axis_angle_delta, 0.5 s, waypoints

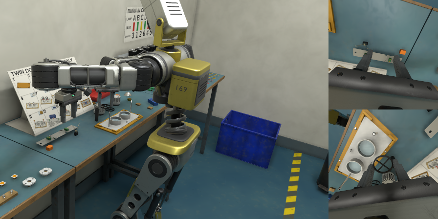R 370 -77 102, 1 0 -100, 64 77 1, 50. L 380 186 122, 1 0 -100, 2 100 0, 54. Base. Camera -421 1150 713, 33 -86 -38, -90 -41 13

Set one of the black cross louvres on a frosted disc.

right position: -5.7 -1.1 -3.2; rotation: 0.00 0.72 0.70 0.7; gripper: 4.0
left position: 0.0 0.0 0.0; rotation: 0.34 -0.79 0.51 0.1
base: 0.0 0.0 0.0
